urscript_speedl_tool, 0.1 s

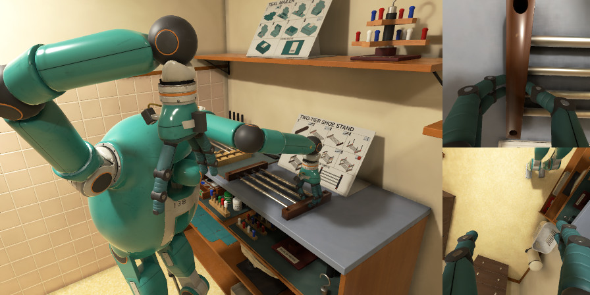R -70 233 437, 0 100 0, 49 0 87, 126, tips 0 -75 146, 12 74 147, -12 74 147. L 320 610 964, 0 100 -2, -52 2 85, 26, tips 0 21 145, 12 -22 146, -12 -21 146. Base. Camera 1485, -1 36 93, 100 4 0

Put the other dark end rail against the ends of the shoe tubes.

speedl(in_tool([0.000, 0.000, 0.000, 0.00, 0.00, 0.00]), a=5) # right
rq_move(0) # right
set_thumb([0.000, 0.000, 0.000]) # right
set_index([0.000, 0.000, 0.000]) # right
set_middle([0.000, 0.000, 0.000]) # right
speedl(in_tool([0.007, 0.028, 0.000, 0.00, 0.00, 0.00]), a=5) # left
rq_move(233) # left
set_thumb([0.000, 0.000, 0.000]) # left
set_index([0.000, 0.000, 0.000]) # left
set_middle([0.000, 0.000, 0.000]) # left
set_base([0.000, 0.000, 0.00])
